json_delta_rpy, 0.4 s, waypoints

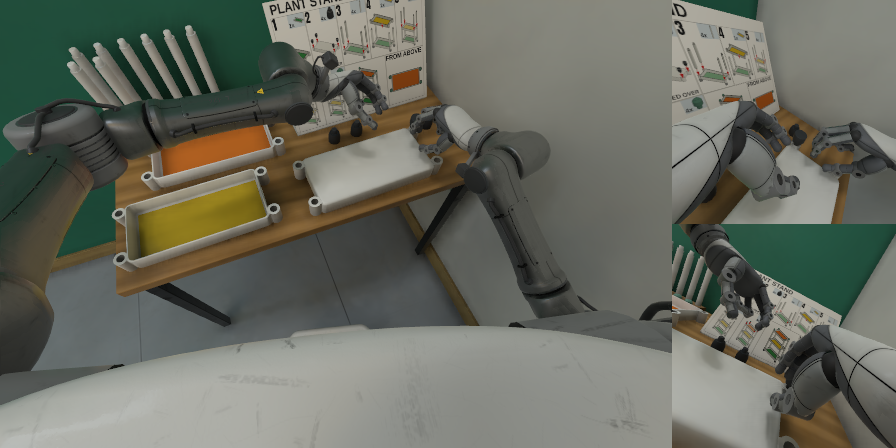R 607 -261 83, 43 32 -84, 83 22 51, 27, tips 15 29 134, 25 72 135, 7 73 135, -11 43 71. L 635 -152 138, -36 -67 -65, -91 42 7, 45, tips 14 -20 134, 25 -81 135, 6 -81 135, -11 -44 71. Base. Head -6 61. Camera 119 -8 589, 47 -5 -88, -10 -100 0

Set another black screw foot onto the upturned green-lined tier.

{"right": {"position": {"x": 51.8, "y": 107.6, "z": 12.4}, "rotation": {"roll": -12.6, "pitch": 12.6, "yaw": 17.9}, "thumb": {"thumb_x": 0.4, "thumb_y": 0.5, "thumb_z": -0.1}, "ring": {"ring_x": 0.0, "ring_y": 0.0, "ring_z": -0.8}}, "left": {"position": {"x": -34.0, "y": 84.1, "z": 18.8}, "rotation": {"roll": -19.4, "pitch": 16.0, "yaw": 7.4}, "grip": 0.44, "thumb": {"thumb_x": 0.0, "thumb_y": 0.0, "thumb_z": 0.3}, "index": {"index_x": 0.0, "index_y": 0.6, "index_z": 0.0}, "middle": {"middle_x": 0.0, "middle_y": 0.6, "middle_z": -0.4}, "ring": {"ring_x": 0.0, "ring_y": -0.1, "ring_z": -0.2}}}
